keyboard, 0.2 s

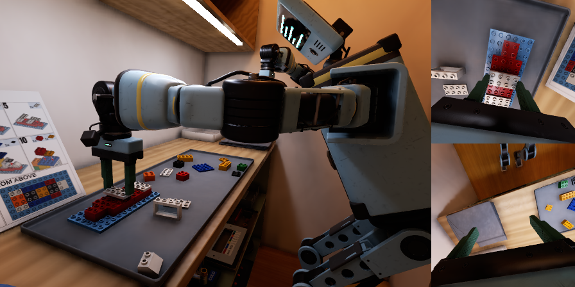R 243 0 1102, 1 100 0, -46 0 -89, 110. L -218 229 491, 0 100 -1, -92 1 38, 57. Camera 1125, 1 22 98, 100 -6 0

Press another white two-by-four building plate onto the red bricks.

L> x10
